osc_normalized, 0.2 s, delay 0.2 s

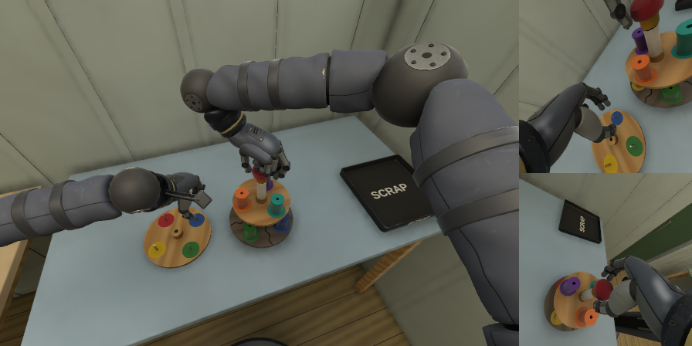R 497 -8 232, 0 0 -100, -17 -99 0, 51, tips 15 14 124, 24 80 126, 6 80 126, -10 40 66, -22 39 60. L 457 164 140, 0 0 -100, -98 17 0, 38, tips 15 -20 124, 24 -73 125, 6 -73 125, -10 -40 66, -22 -39 60. Base. Head 0 48. Camera 131 0 629, 67 0 -74, 0 -100 0

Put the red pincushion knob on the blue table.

[0.000, 0.000, 0.000, 0.000, 0.000, 0.000, -0.07, 0.000, 0.000, 0.000, 0.000, 0.000, 0.000, 0.000, 0.000, 0.000, 0.000, 0.000, 0.000, 0.000, 0.000, 0.000, 0.000, 0.000, 0.000, 0.000, 0.000, 0.000, 0.22, 0.000, 0.000, 0.000, 0.000, 0.000, 0.000, 0.000, 0.000, 0.000, 0.000, 0.000, 0.000, 0.000, 0.000, 0.000, 0.000, 0.000, 0.000, 0.000, 0.000]
